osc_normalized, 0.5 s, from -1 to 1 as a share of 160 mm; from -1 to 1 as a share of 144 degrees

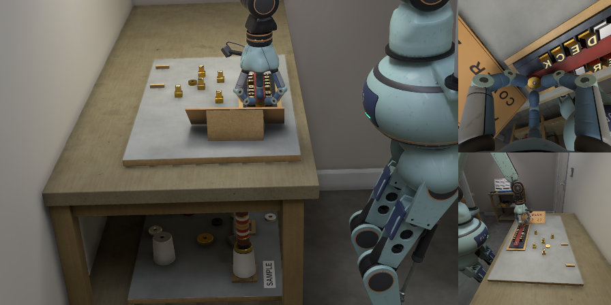R 372 99 54, 1 0 -100, -87 -50 -1, 25, tips 0 -21 132, 17 10 132, -18 10 133. Base. Camera 390 1538 722, 4 -87 -49, -100 -2 -4

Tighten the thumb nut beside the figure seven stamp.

[0.001, 0.003, 0.010, -0.003, -0.001, 0.389, 0.65, 0.000, 0.000, 0.000, 0.000, 0.000, 0.000, 0.007, -0.001, 0.000, 0.000, 0.000, 0.000]
